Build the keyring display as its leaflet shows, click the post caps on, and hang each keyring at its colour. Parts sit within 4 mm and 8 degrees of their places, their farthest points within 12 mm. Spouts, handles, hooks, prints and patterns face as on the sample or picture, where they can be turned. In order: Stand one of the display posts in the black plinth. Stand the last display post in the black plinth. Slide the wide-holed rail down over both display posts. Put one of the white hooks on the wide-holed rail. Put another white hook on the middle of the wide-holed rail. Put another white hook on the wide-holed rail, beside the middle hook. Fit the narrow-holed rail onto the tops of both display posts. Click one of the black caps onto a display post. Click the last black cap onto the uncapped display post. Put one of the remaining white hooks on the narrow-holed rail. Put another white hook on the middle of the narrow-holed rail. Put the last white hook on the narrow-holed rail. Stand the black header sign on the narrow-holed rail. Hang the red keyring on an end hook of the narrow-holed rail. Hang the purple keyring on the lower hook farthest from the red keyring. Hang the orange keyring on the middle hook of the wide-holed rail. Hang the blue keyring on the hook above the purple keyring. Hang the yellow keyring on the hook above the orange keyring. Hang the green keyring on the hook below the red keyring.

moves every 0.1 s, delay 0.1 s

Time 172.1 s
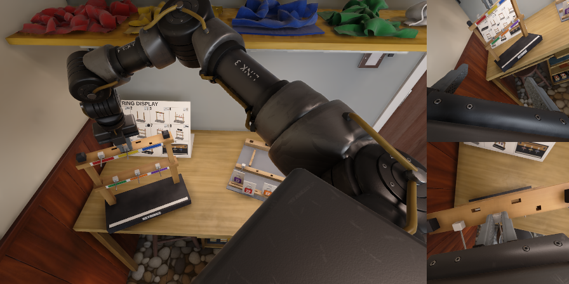C545 R428625368492598519592500539015e489533359 L424639261488530595571570487110e438626132 E455546

R500502500499500500515
hold
hold
hold
R500498500
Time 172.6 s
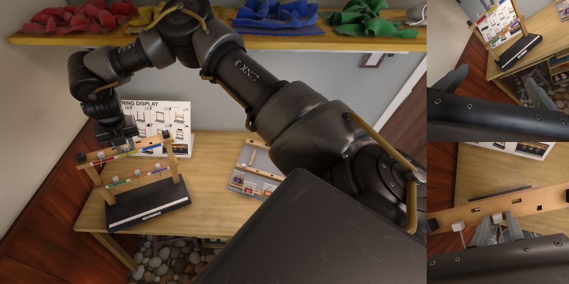C545 R428625367492598519592500539030e489533358 L424639261488530595571569487110e438626132 E455546

R501488498
R502478496
R507471496500501500500
R515471497
